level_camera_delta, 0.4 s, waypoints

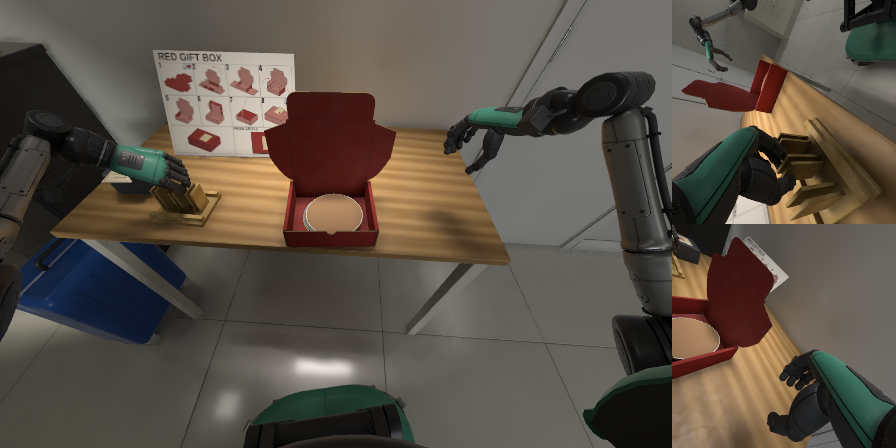R 272 291 424, -9 99 15, -46 -17 87, 47, tips 15 16 124, 21 78 125, 4 77 125, -12 78 121, -28 80 109. L -401 412 451, 5 89 46, -99 0 12, 13, tips 16 -34 124, 21 -63 126, 4 -62 125, -12 -57 122, -27 -59 109. Base. Camera 1246, 2 77 63, 100 -2 0

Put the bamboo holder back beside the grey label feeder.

R500501501500500500501t500500500i500500500r500500500l500500500 L500503500499500501508t500506500i501495500m500494500r500494500l500494500 B500500500
